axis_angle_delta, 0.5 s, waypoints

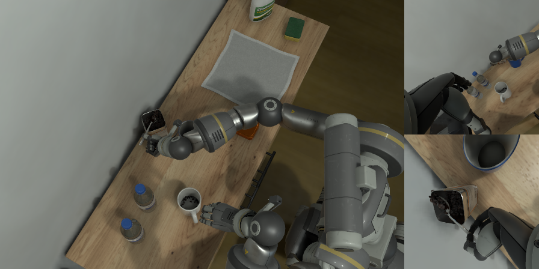R 893 68 115, 99 6 -15, -14 -12 -98, 0, tips 15 32 91, 17 42 91, 6 38 53, -9 36 47, -18 35 43. L 502 241 390, 0 0 -100, -100 0 0, 81, tips 13 10 103, 18 -89 104, 3 -90 105, -11 -90 102, -24 -88 86. Camera 453 461 1470, 18 -34 -92, -88 -47 0

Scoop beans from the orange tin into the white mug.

right position: -0.1 0.7 -0.6; rotation: -1.00 -0.08 -0.02 17.0; gripper: 0.0; thumb: 0.1 1.1 -0.6; index: 0.2 -1.1 -0.8; middle: 0.0 0.0 0.0; ring: 0.0 -0.1 0.0; little: 0.0 0.0 0.0
left position: 0.0 0.0 0.0
